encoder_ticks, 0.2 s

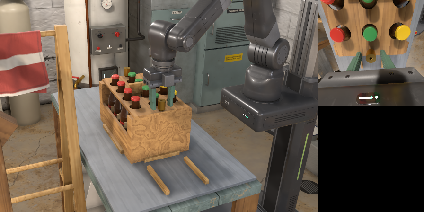R joints -20 37 84 0 58 107, 556 108 204, 0 0 -100, -100 -5 0, 50. Torso joints 528. Base. Camera 1049 1099 741, -39 -81 -44, -90 43 3
1825,2474,3007,2050,2710,3264,50,528,0,0,2048

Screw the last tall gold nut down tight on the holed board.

1825,2471,3005,2050,2715,3265,50,528,0,0,2048
